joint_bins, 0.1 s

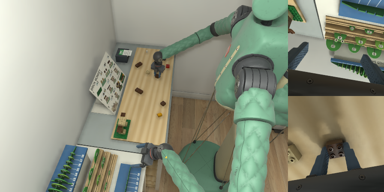R joints 9 54 -40 101 48 -73 -44, 566 -438 791, 0 0 -100, -97 23 0, 31. L joints -3 71 -45 128 -13 -49 85, 533 392 951, 77 0 -64, 0 100 0, 110. Torso joints 945. Base. Camera 358 891 2112, 16 -62 -77, -97 -23 -1

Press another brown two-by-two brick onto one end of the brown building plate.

129 129 129 132 130 124 130 0 128 128 128 128 128 128 128 255 128 128 128 128
